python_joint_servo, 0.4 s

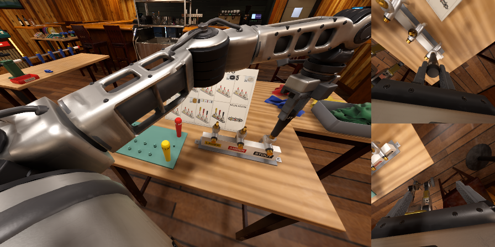R joints 120 61 -90 107 112 -110 50, 377 -281 311, 0 0 -100, 0 -100 0, 110. L joints 102 -7 -91 42 100 -97 103, 535 -42 222, 0 0 -100, 79 -61 0, 30. Torso joints 457. Base. Head 34 42. Camera 109 47 457, 61 42 -67, 57 -82 0
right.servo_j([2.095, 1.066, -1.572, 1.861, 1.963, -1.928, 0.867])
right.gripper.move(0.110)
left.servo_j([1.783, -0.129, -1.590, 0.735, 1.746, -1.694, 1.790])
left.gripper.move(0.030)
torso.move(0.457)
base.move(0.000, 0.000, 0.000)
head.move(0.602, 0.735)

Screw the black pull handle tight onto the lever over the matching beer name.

right.servo_j([2.097, 1.065, -1.571, 1.858, 1.965, -1.931, 0.867])
left.servo_j([1.784, -0.128, -1.587, 0.735, 1.745, -1.697, 0.941])
left.gripper.move(0.000)
torso.move(0.456)
head.move(0.600, 0.733)
